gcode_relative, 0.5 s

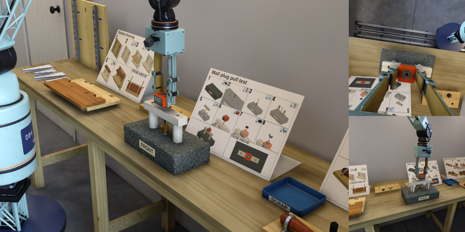R 751 -238 223, 0 0 -100, -66 75 0, 57. Base. Camera 877 -1684 766, -6 92 -39, 100 7 1

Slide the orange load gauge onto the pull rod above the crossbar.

G91 G1 X-0.4 Y-0.4 Z-18.4 A0.0 B0.0 C0.0 S76.3
